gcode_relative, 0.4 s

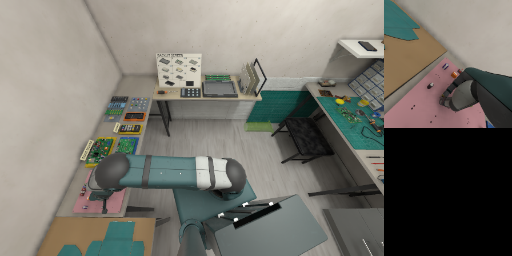R 229 613 827, -3 0 -100, 33 94 -1, 0, tips 15 38 124, 16 57 125, 7 44 72. Base. Camera 6 150 1684, 51 -18 -84, -32 -95 0

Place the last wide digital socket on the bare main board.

G91 G1 X0.0 Y0.2 Z4.9
M100 (middle) 0.0 -0.1 -3.1
